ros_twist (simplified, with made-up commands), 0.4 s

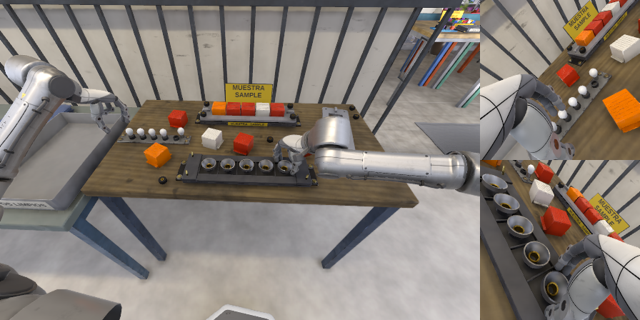R 612 -55 902, 0 -1 -100, 79 62 -1, 59, tips 12 13 134, 26 87 135, 7 88 135, -11 45 64. L 598 535 1005, -1 -1 -100, -98 20 1, 55, tips 13 -16 134, 26 -87 136, 6 -86 135, -11 -43 72. Base. Head 11 46. Camera 135 17 1404, 68 13 -72, 18 -98 0

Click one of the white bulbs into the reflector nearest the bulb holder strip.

right_twist: {linear: {x: 0.000, y: 0.001, z: 0.152}, angular: {x: 0.00, y: 0.00, z: 0.00}}
right_gripper: {position: 0.059}
right_thumb: {thumb_x: 0.000, thumb_y: 0.000, thumb_z: 0.000}
right_index: {index_x: 0.000, index_y: 0.000, index_z: 0.000}
right_middle: {middle_x: 0.000, middle_y: 0.000, middle_z: 0.000}
right_ring: {ring_x: 0.001, ring_y: -0.007, ring_z: 0.015}
left_twist: {linear: {x: 0.162, y: 0.098, z: -0.102}, angular: {x: 0.00, y: 0.02, z: -0.31}}
left_gripper: {position: 0.051}
left_thumb: {thumb_x: 0.003, thumb_y: -0.010, thumb_z: 0.001}
left_index: {index_x: 0.001, index_y: 0.017, index_z: -0.001}
left_middle: {middle_x: 0.000, middle_y: 0.013, middle_z: 0.000}
left_ring: {ring_x: 0.000, ring_y: -0.001, ring_z: 0.001}
cmd_vel: {linear: {x: 0.000, y: 0.000}, angular: {z: 0.000}}
head: {pan: 0.00, tilt: 0.00}
